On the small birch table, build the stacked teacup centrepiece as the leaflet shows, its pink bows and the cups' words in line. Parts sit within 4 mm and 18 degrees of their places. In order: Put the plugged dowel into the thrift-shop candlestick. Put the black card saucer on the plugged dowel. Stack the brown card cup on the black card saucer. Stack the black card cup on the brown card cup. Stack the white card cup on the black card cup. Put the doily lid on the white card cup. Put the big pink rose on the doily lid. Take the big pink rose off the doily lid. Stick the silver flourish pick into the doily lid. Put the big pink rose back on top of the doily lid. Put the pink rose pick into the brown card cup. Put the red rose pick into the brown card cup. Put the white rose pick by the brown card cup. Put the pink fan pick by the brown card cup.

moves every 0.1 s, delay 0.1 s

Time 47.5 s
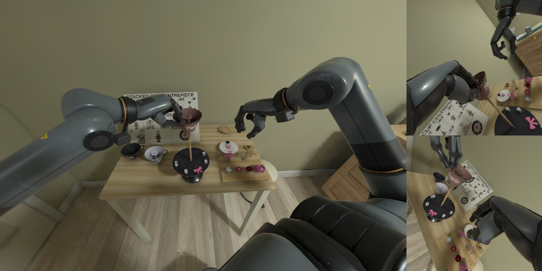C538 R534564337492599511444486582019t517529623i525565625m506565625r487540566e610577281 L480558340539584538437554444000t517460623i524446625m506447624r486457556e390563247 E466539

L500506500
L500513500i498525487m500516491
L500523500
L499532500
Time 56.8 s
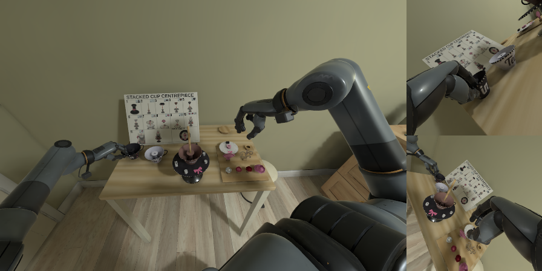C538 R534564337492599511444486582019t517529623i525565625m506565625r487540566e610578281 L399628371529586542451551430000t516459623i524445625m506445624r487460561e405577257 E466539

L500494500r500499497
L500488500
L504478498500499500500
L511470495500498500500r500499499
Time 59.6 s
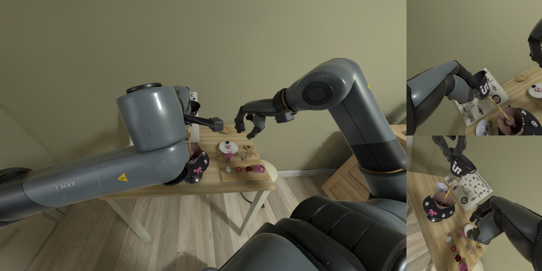C538 R534564337492599511444486582019t517529623i525565625m506565625r487540566e610577281 L488549335498586551504551414000t516459623i524445625m506445624r486457556e406551265 E466539

hold
hold
L499501501500503499500
L497502503500506499500
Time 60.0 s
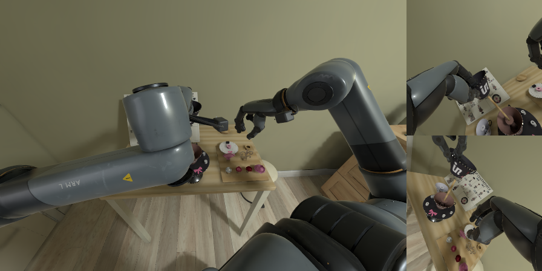C538 R534564337492599511444486582019t517529623i525565625m506565625r487540566e610578281 L488549336499586551502551414000t516459623i524445625m506445624r486457556e406552265 E466539

L494504504500509499500
L493505505501510499500
L496507503501507499500
L499507501t507464479i498522488
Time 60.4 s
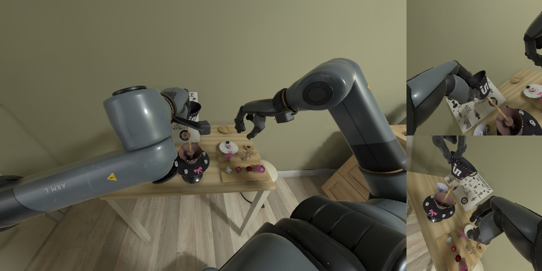C538 R534564337492599511444486582019t517529623i525565625m506565625r487540566e610578281 L486552337506586551493552415000t516459623i524445625m506445624r486457556e402556261 E466539

hold
hold
hold
L499500500
hold
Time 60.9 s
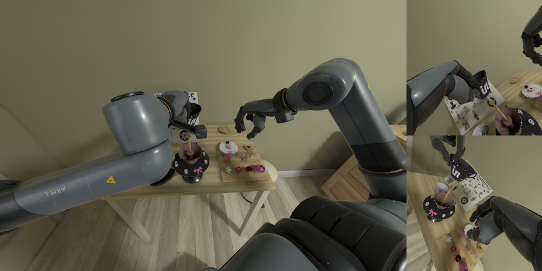C538 R534564337492599511444486582019t517529623i525565625m506565625r487540566e610578281 L486553338507585551493552415000t516459623i524446624m506445624r486457556e401557260 E466539

hold
L500500500499500500500
L500501500499500501500
L500501501
L500502501
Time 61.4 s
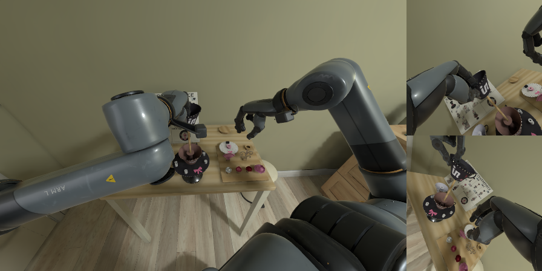C538 R534564337492599511444486582019t517529623i525565625m506565625r487540566e610578281 L486553338506586551492551414000t516459623i524446624m506445624r486457556e401557261 E466539

L501502500
L501502499
L500502499
L500503500
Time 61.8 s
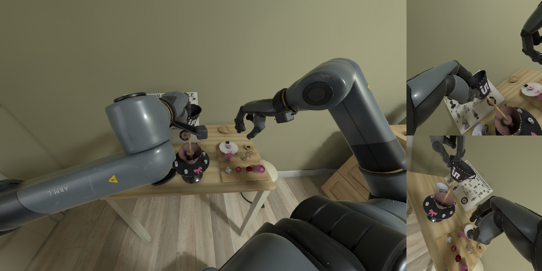C538 R534564337492599511444486582019t517529623i525565625m506565625r487540566e610577281 L487554338506586551492551414000t516459623i524446624m506445624r486457556e401557260 E466539

L500503500
L500504500
L500504500
L500504500
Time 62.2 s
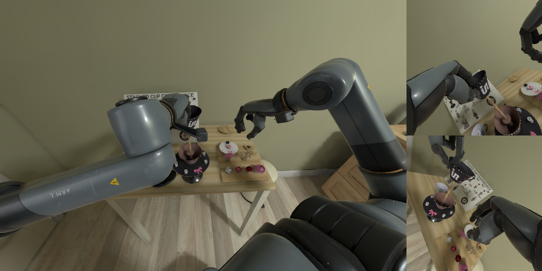C538 R534564337492599511444486582019t517529623i525565625m506565625r487540566e610578281 L486555338506586551492551414000t516459623i524446624m506445624r486457556e401558260 E466539

L500504499
hold
L500501500
hold
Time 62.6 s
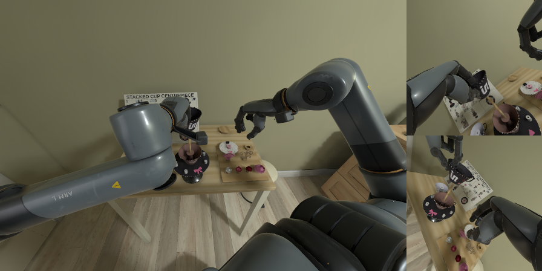C538 R534564337492599511444486582019t517529623i525565625m506565625r487540566e610578281 L487557338506586551492551414000t516459623i524446624m506445624r486457556e401559260 E466539

hold
hold
L500504500499499500500
L500510499e499501499
L500520499e497507496
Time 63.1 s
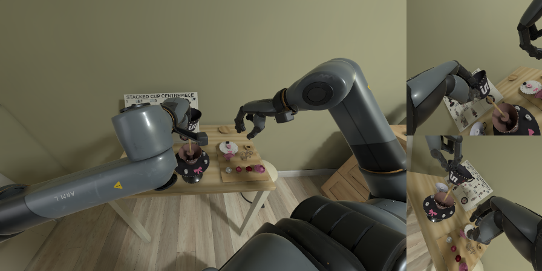C538 R534564337492599511444486582019t517529623i525565625m506565625r487540566e610578281 L487559338506586550493550414000t516459623i524446624m506445624r486457556e401559260 E466539

L500529500e496514494
L500535500500501500500
L501536500
L501535500499500500500
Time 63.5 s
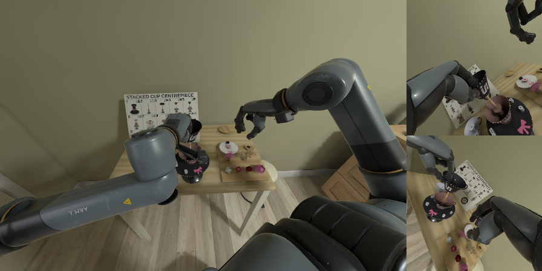C538 R534564337492599511444486582019t517529623i525565625m506565625r487540566e610578281 L487573338506586550492550414000t516459623i524446624m506445624r486457556e400567257 E466539

L501532499
L501523499e499509496
L501514499
L500506500
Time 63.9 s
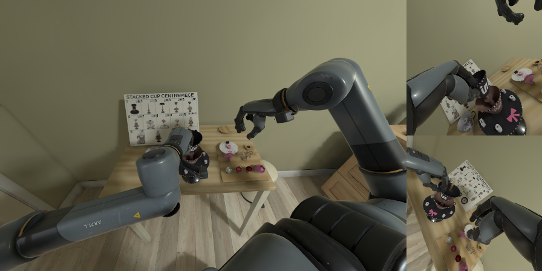C538 R534564337492599511444486582019t517529623i525565625m506565625r487540566e610577281 L487584337506587549492550414000t516459623i524446624m506445624r486457556e400571256 E466539

L500502500
hold
hold
L500501500
L500502500
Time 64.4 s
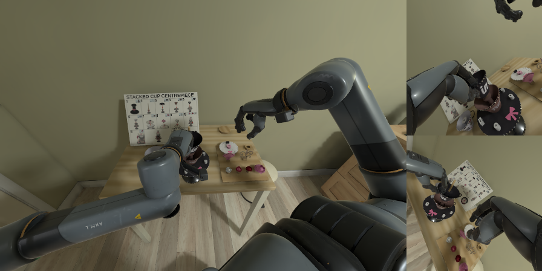C538 R534564337492599511444486582019t517529623i525565625m506565625r487540566e610577281 L487584337506587549492550414000t516459623i524446624m506445624r486457556e400572255 E466539

L500505501499501501500
L499507502
L499508502499501501500
L499508501
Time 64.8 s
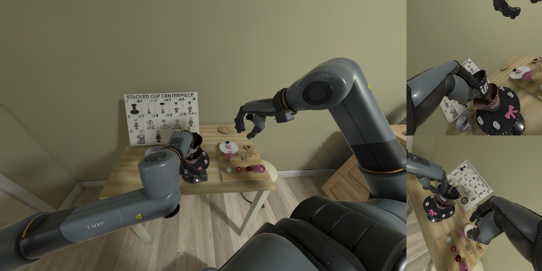C538 R534564337492599511444486582019t517529623i525565625m506565625r487540566e610577281 L487587338505587549491549413000t516459623i524446624m506445624r486457556e400572255 E466539

L499506501499500500500
L500505500
hold
Lt508464480i498522489
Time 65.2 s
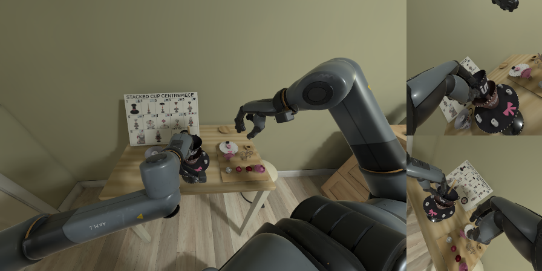C538 R534564337492599511444486582019t517529623i525565625m506565625r487540566e610577281 L487589338505588548490548413000t516459623i524446624m506445624r486457556e400573255 E466539

hold
hold
Lt504477490i499514494m500511494
Lt501496499i500503499m500502499
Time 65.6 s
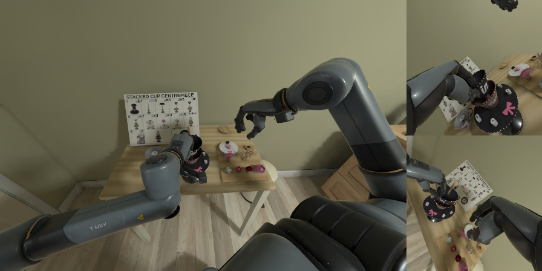C538 R534564337492599511444486582019t517529623i525565625m506565625r487540566e610577281 L487589338505588548490548413000t517459623i524446624m506445624r486457556e400573255 E466539

Lt500501500i500499500m500499500
Lt500501500i500498500m500498500
Lt500501500i500498500m500498500
Lt500501500i500498500m500498500
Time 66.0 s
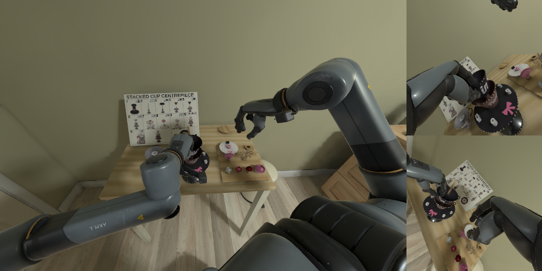C538 R534564337492599511444486582019t517529623i525565625m506565625r487540566e610577281 L487589338505588548490548413002t516462624i524443625m506443624r486457556e400573255 E466539

Lt500506500i501494500m500494500r500501503
Lt500507500r500501505
Lt500505500i500497500m500497501r500501505
Li500499500r500501506
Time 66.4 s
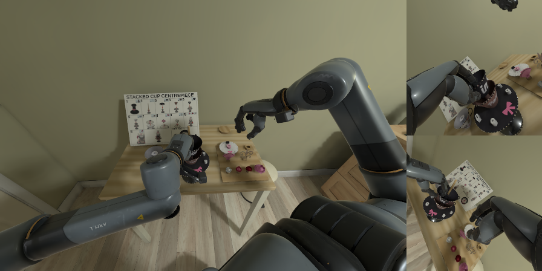C538 R534564337492599511444486582019t517529623i525565625m506565625r487540566e610577281 L487589338505588547490548413013t516468624i525438625m506438624r487458560e400573255 E466539

Lr500501505
Lr500501504
hold
Lr500500501
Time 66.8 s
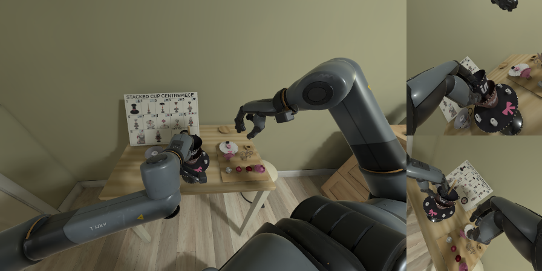C538 R534564337492599511444486582019t517529623i525565625m506565625r487540566e610577281 L487589338505588548490548413014t516469624i525438625m506438625r487460566e400573255 E466539

hold
L500499500
L500495498
L500490495
L500484492
L494482490500501500500m500499500
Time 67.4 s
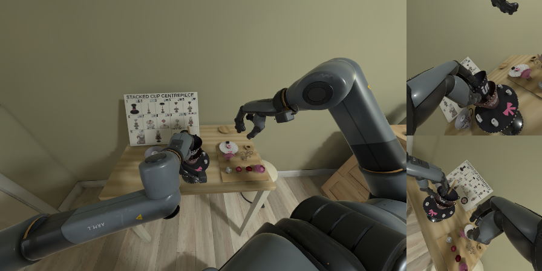C538 R534564337492599511444486582019t517529623i525565625m506565625r487540566e610577281 L487586337505588548490548413014t516469624i525438625m506438625r487460566e400572255 E466539

L481485491500505500500e479488482
L467492495500508500500t500501500i500499500
L456501500501511500500
L453510505501512499500t500502500i500498500m500499500
